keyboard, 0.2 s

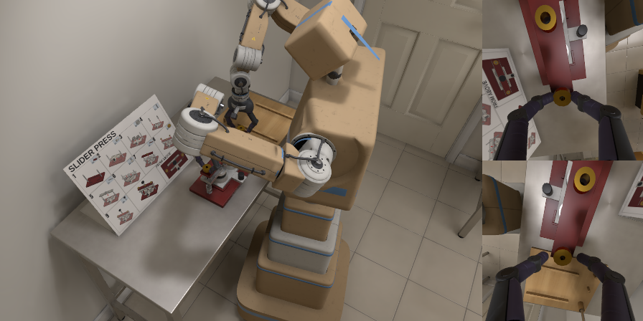R 1 1045 1055, 1 100 0, -94 1 33, 45, tips 0 -31 146, 0 31 146. L -114 1046 867, -1 100 0, 77 1 -64, 23, tips 0 20 146, 0 -20 146. Base. Camera 1200, 0 76 65, 100 0 0

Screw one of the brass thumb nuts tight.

R> s1 e1 x8 thumb 0 5 0 index 0 -4 0 L> s1 e2 x15
